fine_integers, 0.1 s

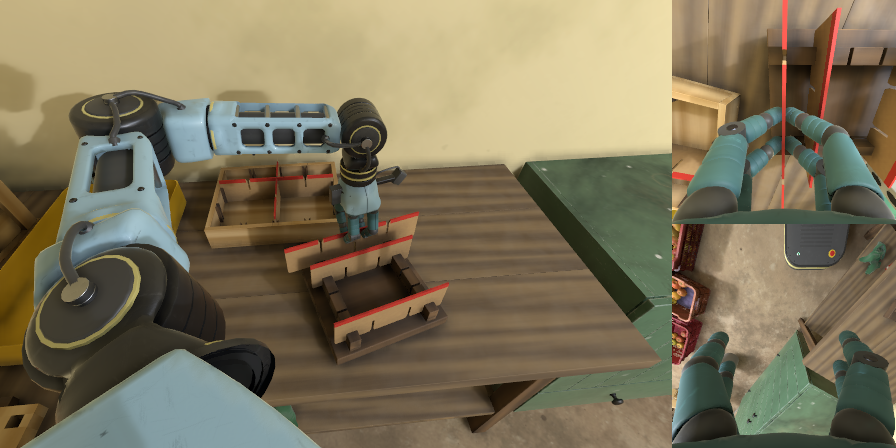R 416 -224 1122, 0 0 -100, 0 100 0, 112, tips 19 -66 131, 19 66 131, -19 66 131, -19 -66 131. L 416 363 910, 0 0 -100, -34 -94 0, 0, tips 19 6 131, 19 -7 131, -19 -7 131, -19 6 131. Head 49 45. Camera 107 62 1364, 46 53 -71, 75 -66 0
41617,-22443,112204,4,-31388,15,11170,1858,-6584,13116,1857,6568,13122,-1857,6568,13122,-1857,-6568,13122,41617,36298,90967,30931,-5406,68,0,1868,645,13087,1857,-695,13144,-1857,-715,13083,-1857,642,13119,8550,7854

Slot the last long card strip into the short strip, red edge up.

41584,-22460,112218,13,-31396,-2,11170,1858,-6583,13117,1857,6567,13123,-1857,6567,13123,-1857,-6567,13123,41587,36600,96068,30920,-5477,57,0,1868,-1620,11624,1857,2868,10472,-1857,2630,10641,-1857,-2821,10546,8542,7854
